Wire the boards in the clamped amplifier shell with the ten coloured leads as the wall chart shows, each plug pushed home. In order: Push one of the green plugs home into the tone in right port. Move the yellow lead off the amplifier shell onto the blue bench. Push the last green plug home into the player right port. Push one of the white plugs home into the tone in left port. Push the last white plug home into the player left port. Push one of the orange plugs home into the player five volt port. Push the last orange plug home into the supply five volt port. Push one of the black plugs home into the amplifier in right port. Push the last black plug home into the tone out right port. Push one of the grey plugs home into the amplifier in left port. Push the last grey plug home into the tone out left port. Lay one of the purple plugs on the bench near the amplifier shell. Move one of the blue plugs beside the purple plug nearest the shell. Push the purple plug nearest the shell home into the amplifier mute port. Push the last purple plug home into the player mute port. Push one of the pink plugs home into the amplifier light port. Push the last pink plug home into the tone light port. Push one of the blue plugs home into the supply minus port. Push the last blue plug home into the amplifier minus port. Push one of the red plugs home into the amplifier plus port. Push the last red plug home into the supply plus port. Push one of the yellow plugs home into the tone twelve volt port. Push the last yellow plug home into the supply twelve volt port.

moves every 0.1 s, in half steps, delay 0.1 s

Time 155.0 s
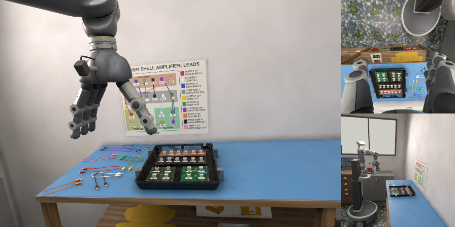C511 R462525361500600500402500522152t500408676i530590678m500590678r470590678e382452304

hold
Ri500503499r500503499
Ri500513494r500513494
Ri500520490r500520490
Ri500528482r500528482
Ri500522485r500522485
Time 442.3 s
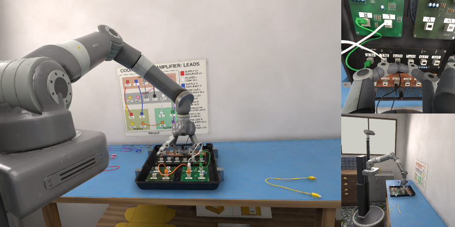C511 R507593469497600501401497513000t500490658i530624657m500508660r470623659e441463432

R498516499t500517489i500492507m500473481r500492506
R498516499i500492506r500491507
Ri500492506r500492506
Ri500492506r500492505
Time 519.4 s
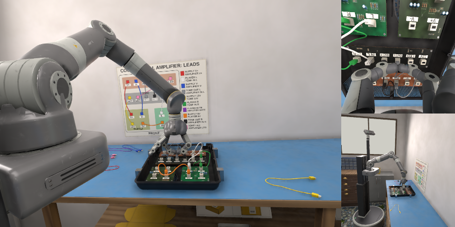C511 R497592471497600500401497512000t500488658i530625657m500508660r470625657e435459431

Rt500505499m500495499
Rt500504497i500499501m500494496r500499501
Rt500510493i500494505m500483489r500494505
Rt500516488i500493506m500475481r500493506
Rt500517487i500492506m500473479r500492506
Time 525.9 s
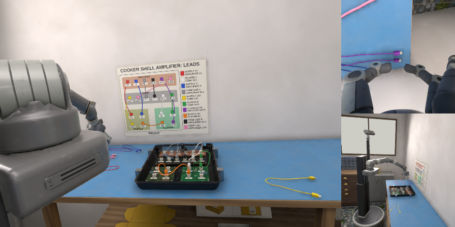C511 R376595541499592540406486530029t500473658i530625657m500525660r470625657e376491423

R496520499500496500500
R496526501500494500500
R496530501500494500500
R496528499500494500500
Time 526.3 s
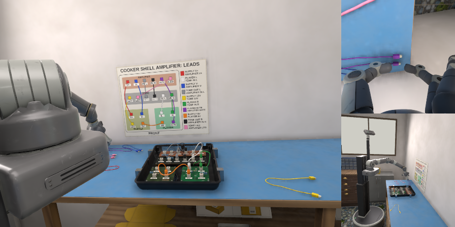C511 R375600541498592540405486528029t500473658i530625657m500525660r470625657e377494424

R497522497
R499514497
R499508497
R499506497
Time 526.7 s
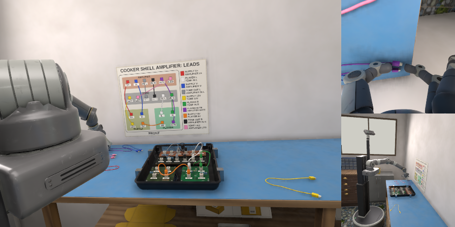C511 R374604541497592540404486525029t500473658i530625657m500525660r470625657e378497425

R499506497
Rt500503501m500496500
Rt500504501m500495500
hold
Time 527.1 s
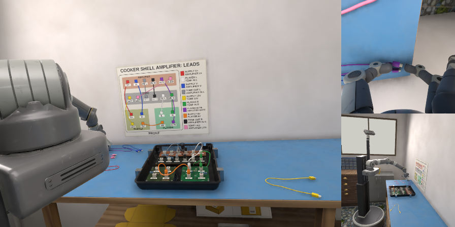C511 R374605541498592540404486525028t500473657i530625657m500524660r470625657e377498425

Rt500503500m500495500
Rt500499500m500499500
Rt500501499i500498502m500496498r500499501
Rt500504498i500493506m500493496r500495504
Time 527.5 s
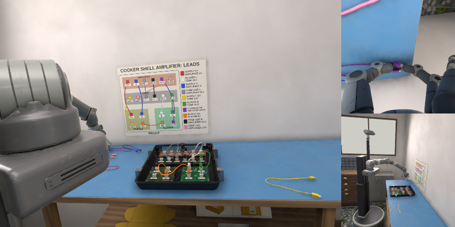C511 R374605541498592540404487525022t500476658i530625657m500520660r470625657e377497425

Rt500506498m500490495r500491508
Ri500492506
Ri500492506r500492506
Rt500504499i500492506m500495499r500492506
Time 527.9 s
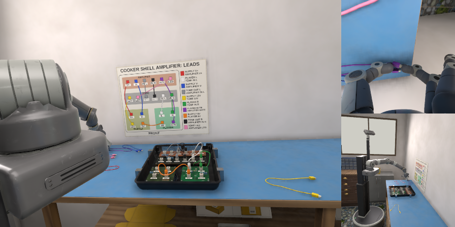C511 R374605541497592540404486525018t500476657i530618663m500517658r470618663e377498425

Rt500505499i500492505m500494499r500493505
Ri500492505r500493504
R500502500t500505498i500493504m500493498r500496502
R500498500t500506498i500492505m500491497r500496502
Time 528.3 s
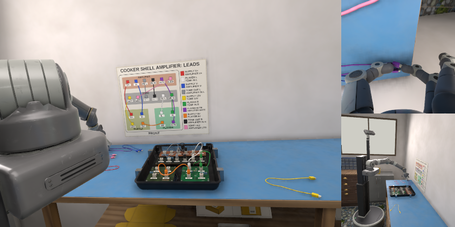C511 R374605541497592540404486525017t500477657i530609669m500517659r470610669e377497425

R500490500i500492504r500494504
R500482500t500507497r500492504
R500480500i500496502m500492497r500494503
R500484500i500496502
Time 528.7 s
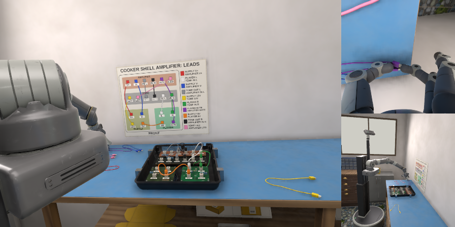C511 R374602541497592540404486525016t500476659i530599674m500515658r470602673e377496424

R500490500r500496501
hold
hold
hold
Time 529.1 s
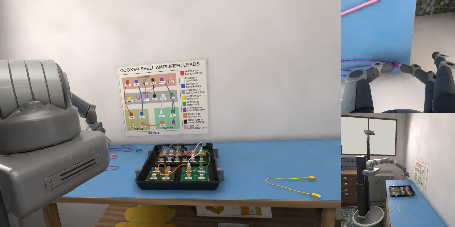C511 R374600541497592540404486525016t500476659i530595676m500515658r470596675e377494424

R504492495
R508482490
R512468485m500494498r500499501
R519460477500498500500
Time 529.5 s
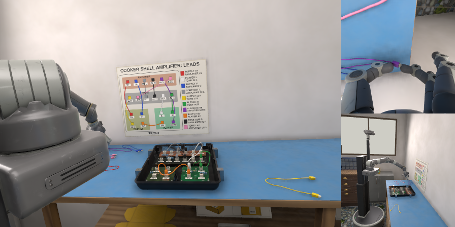C511 R375598539497592540404486525016t500476659i530595676m500515658r470595676e376491423

R528448468496492501500t500507497
R534440457491486501500
R539438448487476502500
R545442439482464502500
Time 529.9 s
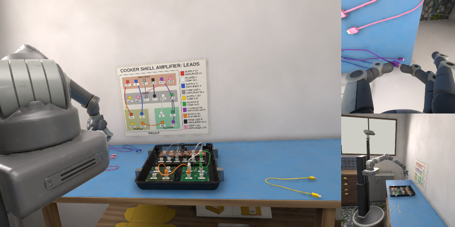C511 R381586531493593536403486518015t500477659i530595676m500515658r470594676e376476420

R551450433478452503500
R554456430477444500500
R557466427477440498500
R561476424478438496500
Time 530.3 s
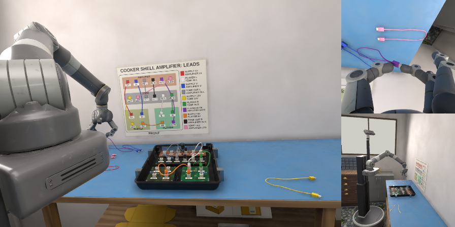C511 R392575516483597518403486482015t500477659i530595676m500515658r470594676e386459420

R565486423483438494500
R568494426489438496500
R568506428492438497500
R569516431498438499500
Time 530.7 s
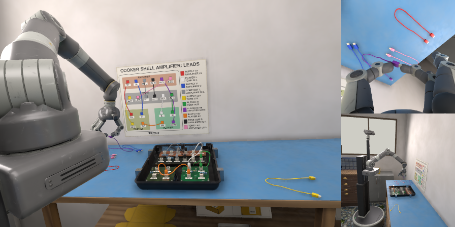C511 R406573499482598500421486440015t500477659i530595676m500515658r470594676e394451419

R567526435501438504500
R567532441504440508500
R565544447505442510500
R560552451505446515500
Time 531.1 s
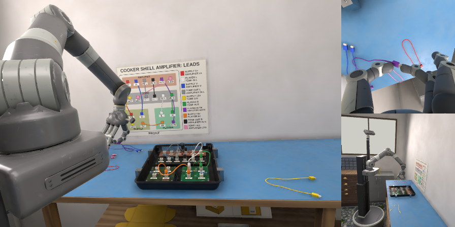C511 R421579485480598494458486411015t500477659i530595676m500515658r470594676e402447420

R551558457504448518500
R543562462503450520500
R531562471502456520500
R522558478500462517500
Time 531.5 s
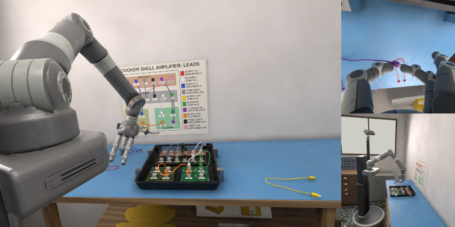C511 R431592476470594487498485401015t500477659i530595676m500515658r470594676e416453427

R514550486500472513500
R508542488499482508500
R505530493501492504500
R503518499
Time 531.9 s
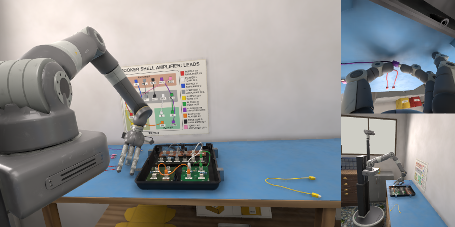C511 R434602472465592480518486403015t500477659i530595676m500515658r470594676e424463433

R502510501
R501510498t500507496m500495499
Rm500493498
hold
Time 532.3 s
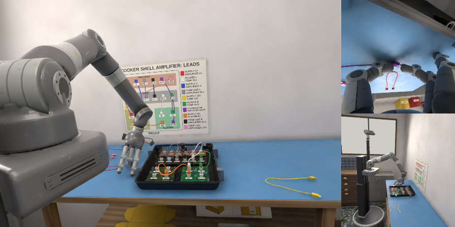C511 R434604472465592479519485403016t500477659i530597675m500516659r470594676e424465433

hold
R500500500500500500500
hold
hold
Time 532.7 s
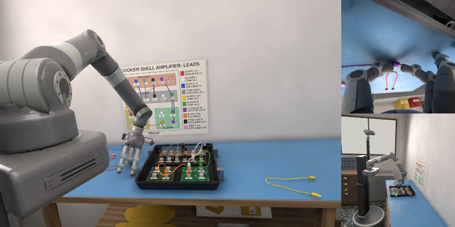C511 R434604472466592478519484403016t500477659i530596676m500516659r470594676e424465434

hold
R500500500500500500500
hold
hold
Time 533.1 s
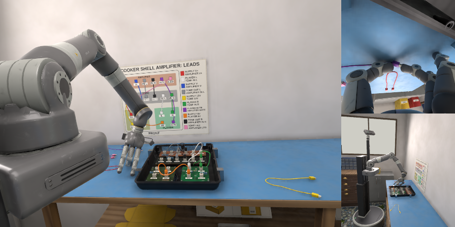C511 R434604472466592478519484403016t500477659i530596676m500516659r470594676e424465433

hold
hold
Rt500506497i500501499m500494498r500503499
Rt500502498i500508496m500500499r500515492
Rt500497499i500517490m500507501r500521488
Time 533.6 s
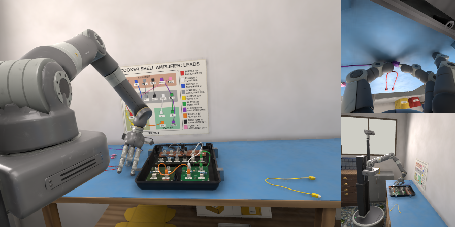C511 R434604472466592478519484403016t500477659i530597675m500516659r470596676e424465433

Rt500496499i500522487m500509501r500520487
Rt500495500i500519487m500509502r500517488
Rt500497500i500514489m500505501r500512491
Rm500501500
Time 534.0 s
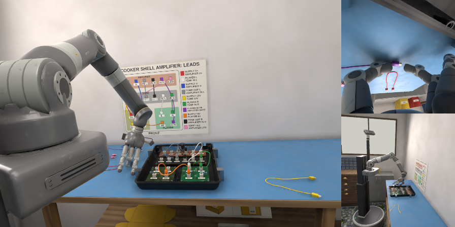C511 R434604472466592478519484403028t500473658i530619662m500525660r470620661e424465433

hold
hold
Rr500502498
hold
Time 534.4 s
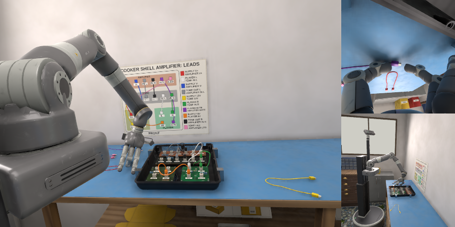C511 R434604472466592478519484403029t500472658i530625657m500525660r470623659e424465433

R503496499504500501500
R503488499
R501474498
R500470500
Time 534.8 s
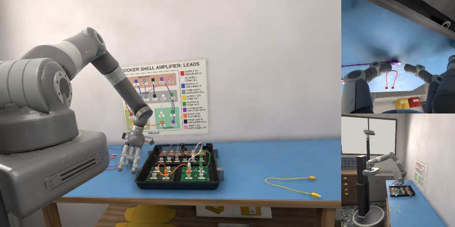C511 R434602472465592480519486403029t500472658i530625657m500525660r470623659e424463433

R500478500
R500488500
R500494500
hold
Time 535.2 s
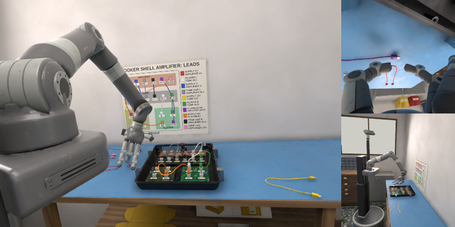C511 R434598472466592480519486403029t500472658i530625657m500525660r470623659e424460431

hold
hold
R501494503500506500500
R500484506498514499500
R502470513497526497500
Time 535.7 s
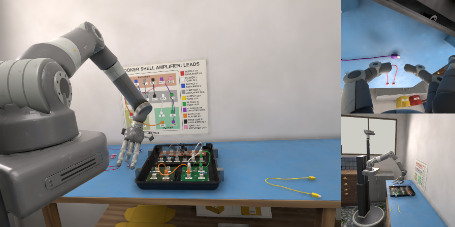C511 R434597473465592481516486402029t500472658i530625657m500525660r470623659e424459431

R502460518493534495500
R503448522491544495500
R503440529492554493500
R502434530490558492500
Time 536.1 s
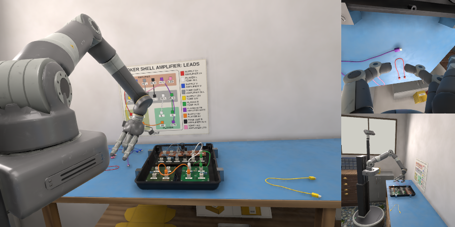C511 R435587477464592487485481403029t500472658i530625657m500525660r470623659e423453428

R502434530489558494500
R503440535489560494500
R504452537490560492500
R504468542490560492500
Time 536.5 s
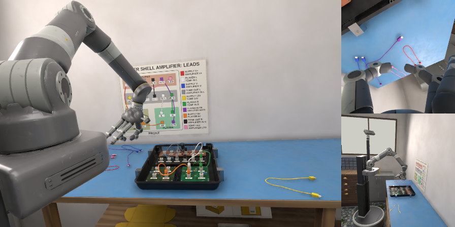C511 R435573485465594497442476422029t500472658i530625657m500525660r470623659e421445423

R502486549489562494500
R504506556489562494500
R504522561490562492500
R503530565488562492500
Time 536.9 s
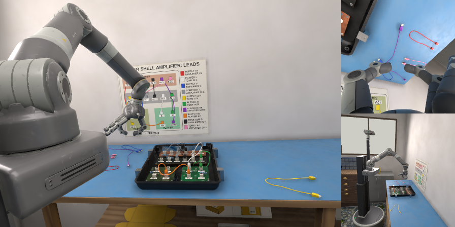C511 R436571497470595504412474460029t500472658i530625657m500525660r470623659e417447423

R505534565490562492500
R505538563491564490500
R503542558491564490500
R501548551492560493500
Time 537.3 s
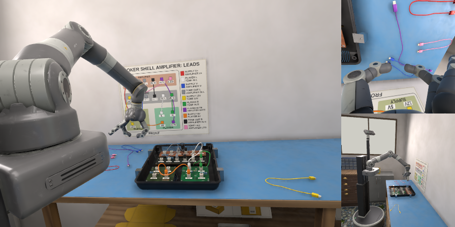C511 R437579511480598508403479509029t500472658i530625657m500525660r470623659e413459430

R501552545492558493500
R503550535494550494500
R501544526496540494500
R500534517497528497500
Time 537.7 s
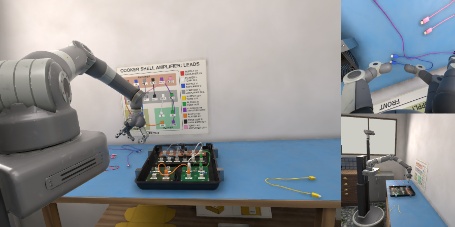C511 R437590520488599508414486549029t500472658i530625657m500525660r470623659e411474435

R501524509499516497500
R502514505500508500500
R501506503500502500500
hold
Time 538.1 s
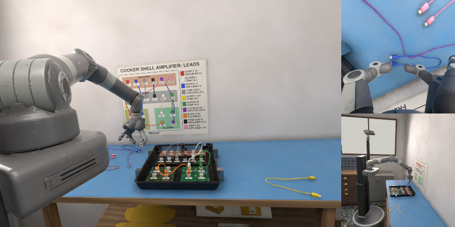C511 R437595522490599507421488559029t500472658i530625657m500525660r470623659e411480436

hold
R501500498
hold
hold
R503508499500496500500
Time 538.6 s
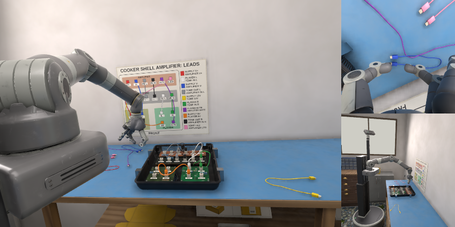C511 R438595522490599507420488559029t500472658i530625657m500525660r470623659e411481436

R503516497500492500500
R506524494500490500500
R505530493500490500500
R501530492500494500500
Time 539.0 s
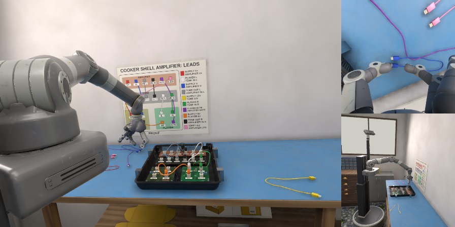C511 R438597522490599507418488556029t500472658i530625657m500525660r470623659e412483437

R498524493500496500500
R498520495
R498516495
R499512497
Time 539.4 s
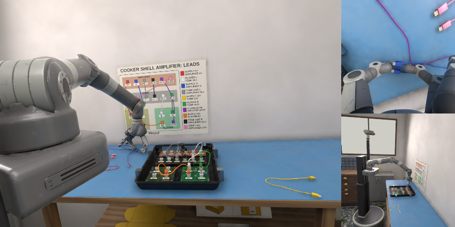C511 R438604520490599506415488552029t500472658i530625657m500525660r470623659e412486437

R498506499
hold
Rt500504500m500496500r500502498
Rt500505500m500495500
